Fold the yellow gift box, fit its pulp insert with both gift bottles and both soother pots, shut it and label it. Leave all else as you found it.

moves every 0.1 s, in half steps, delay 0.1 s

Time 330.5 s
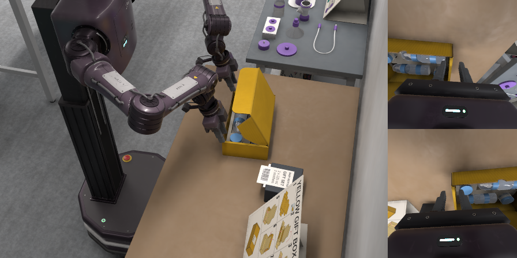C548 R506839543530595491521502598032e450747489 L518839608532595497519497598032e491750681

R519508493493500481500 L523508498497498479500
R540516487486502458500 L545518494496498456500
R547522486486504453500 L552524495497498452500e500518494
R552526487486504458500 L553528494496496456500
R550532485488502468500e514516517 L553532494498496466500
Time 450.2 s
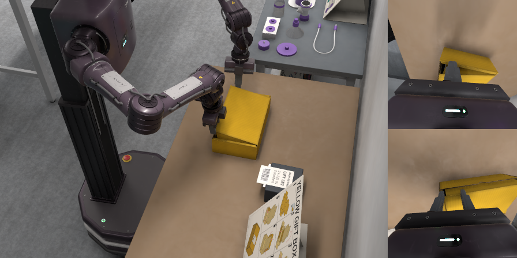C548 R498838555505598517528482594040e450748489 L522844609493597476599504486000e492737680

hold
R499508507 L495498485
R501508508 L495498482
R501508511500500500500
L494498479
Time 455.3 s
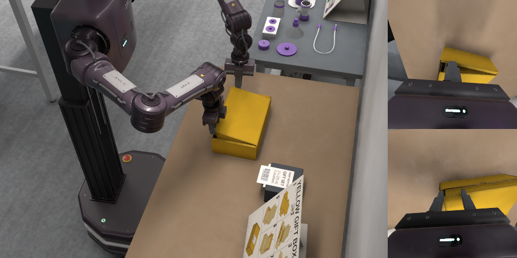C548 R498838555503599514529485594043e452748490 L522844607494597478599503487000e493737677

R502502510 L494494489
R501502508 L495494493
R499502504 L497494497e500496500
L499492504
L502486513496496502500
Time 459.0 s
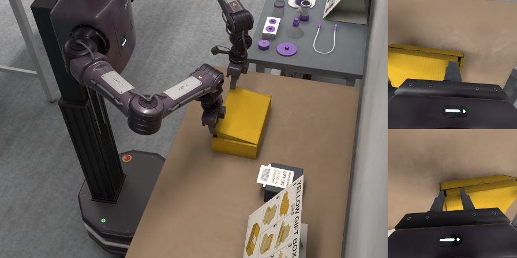C548 R498838555505598517528482594040e450748489 L517837604486599490527513595000e495741672

L493530499499500502500
hold
R502508501
hold
hold
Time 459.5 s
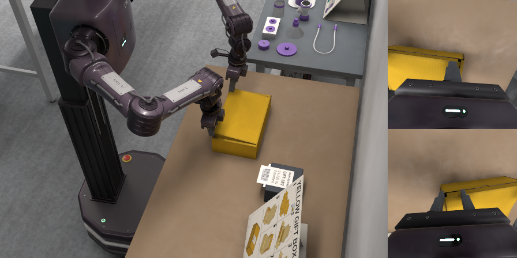C548 R497841555505598517528482594040e450750489 L516840604486599490528513595000e495743672

L501514498500500497500
R502506501 L501524498500500494500
R502498501 L503534497499500492500
R502486501 L504542498
R503460497e500472494 L504552498501498493500
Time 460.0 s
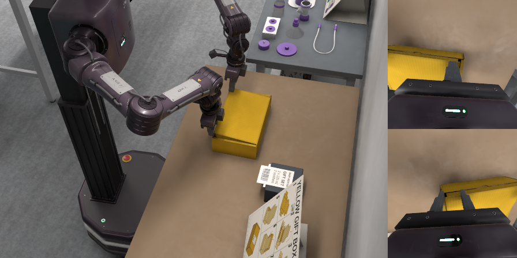C548 R497841556505598517528482594040e451750489 L516841604490599491528512595000e495743672

R504442493e497468492 L504560498499498492500e502522491
R504460495e497480495 Le500522497
R508524499e502506501 L507504498502500501510
L507504498500500503505
hold
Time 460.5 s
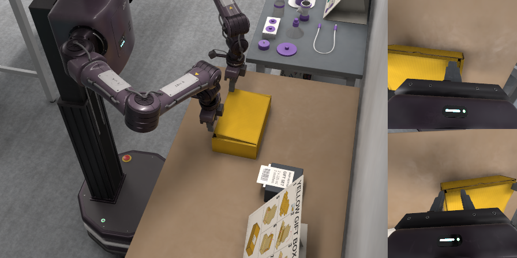C548 R497837555504598517528483594040e450746488 L517840604490599492528510595000e495742671

hold
hold
hold
hold
R500502500
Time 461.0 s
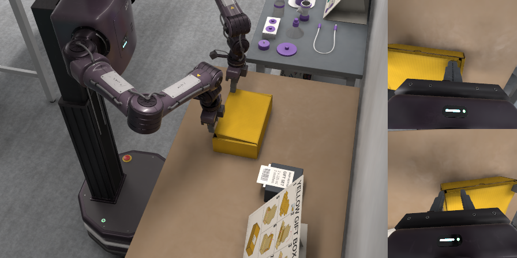C548 R497836555505598517528482594040e450746488 L517840603491599491528511595000e495742672

hold
hold
hold
R537490509495502493470
R578482515491504489460
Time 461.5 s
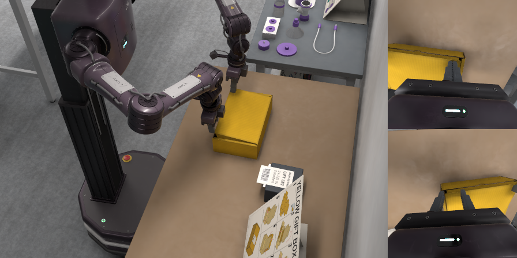C548 R498836555505599516528483594040e450746488 L517840603492599491528511595000e495742672

R592488517489502491500
R592500514489502491500
R591508511489502491500e547496568
R590512510491500492500e545498574
R591512511492500491500e540504575 Le501508496
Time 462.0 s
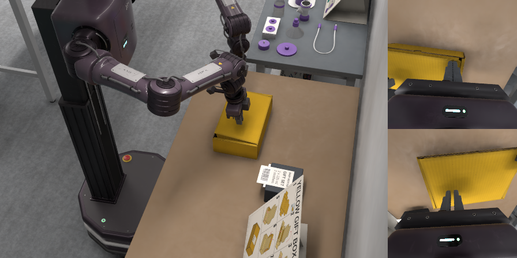C548 R524836559514599507529489595000e462745503 L517840603491599491528511595000e495742672

R586516508494500492500
R568526507494500495500
R544536504495500496500
R520536502
R504528498 L493504505
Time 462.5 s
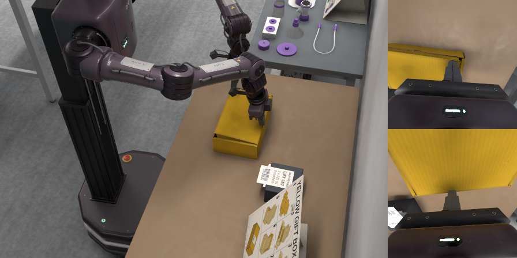C548 R543843561518598502528493596000e470748521 L517840603491599490528512595000e495742672

R497526497 L493492505
R496530499 L489482501500502497524
R496532499 L476480482492508479500
L459488462483514464540
L450496445480518459500
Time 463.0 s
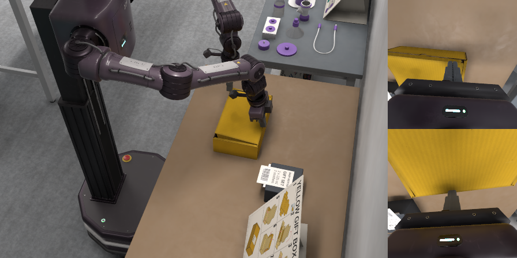C548 R543844561519598502528492596000e471751523 L512837601502599487533512593002e494741675

L450502432480520459500
L458518418485518466500e512522462
R494532498500500500500 L467532410490514472500e520526432
L479542423494512479500
L488544447496508486500
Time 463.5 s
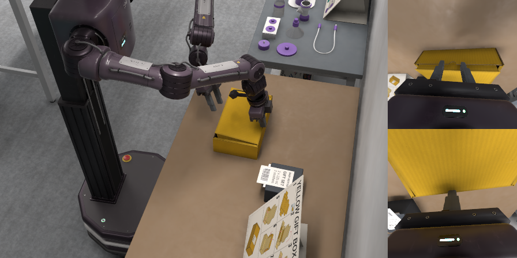C548 R543844561519598502528492596000e471751523 L500842581529591471552511585040e495746670

L497534473497504492500
L500524494
hold
hold
L503500500
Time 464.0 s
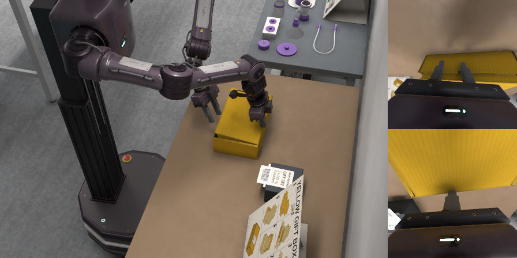C548 R543844561519598502528492596000e471751523 L499848576534589468555509583040e496753663

hold
hold
hold
L504502498
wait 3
L503494500
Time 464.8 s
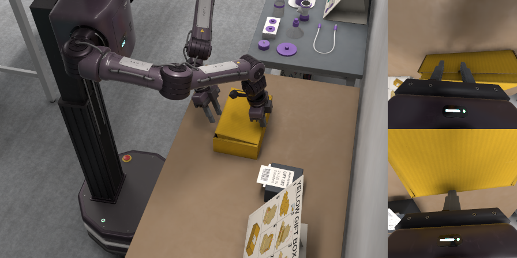C548 R543844561519598502528492596000e471751523 L500849576533589468555509583040e496753663

L504490498499500502500
L507492498
L510496498
L511498496
L511498496
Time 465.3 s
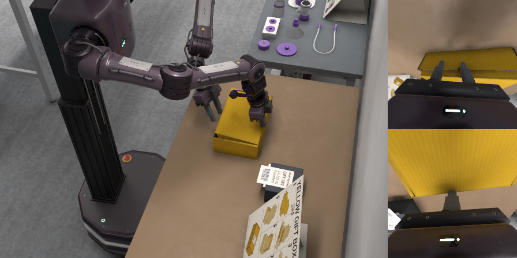C548 R543844561520598502528492596000e471751523 L501847575533589468555510583040e496752664

L515498495
L518498495
L515498495
L518498495e502490494
L521498494
